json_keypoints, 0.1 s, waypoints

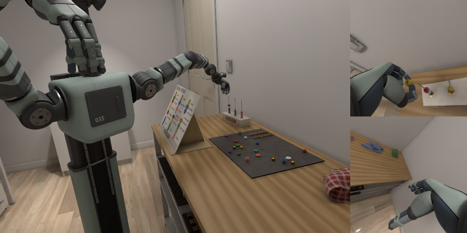R 516 -220 467, 0 0 -100, 100 0 0, 81, tips 13 -10 103, 18 89 104, 3 90 105, -11 90 102. L 70 856 173, 23 2 -97, 8 -100 0, 5, tips 14 -26 90, 15 -49 92, 6 -38 54, -8 -35 48. Base. Camera 886 -377 482, -70 65 -28, 70 71 -9
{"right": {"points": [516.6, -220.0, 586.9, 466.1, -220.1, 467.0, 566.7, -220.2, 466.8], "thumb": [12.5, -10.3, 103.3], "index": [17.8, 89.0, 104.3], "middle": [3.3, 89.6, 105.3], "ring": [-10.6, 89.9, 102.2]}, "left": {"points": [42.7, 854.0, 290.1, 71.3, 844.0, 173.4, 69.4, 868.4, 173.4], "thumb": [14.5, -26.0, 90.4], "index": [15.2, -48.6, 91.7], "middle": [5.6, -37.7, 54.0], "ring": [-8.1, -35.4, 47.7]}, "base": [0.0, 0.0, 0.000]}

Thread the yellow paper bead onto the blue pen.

{"right": {"points": [516.4, -220.7, 586.9, 466.0, -220.6, 466.9, 566.6, -220.7, 466.8]}, "left": {"points": [43.7, 854.9, 290.2, 71.6, 846.3, 173.4, 69.9, 867.3, 173.3], "thumb": [14.9, -30.0, 89.0], "index": [16.3, -45.0, 90.2], "middle": [5.6, -36.8, 54.8], "ring": [-8.1, -34.5, 48.4]}}
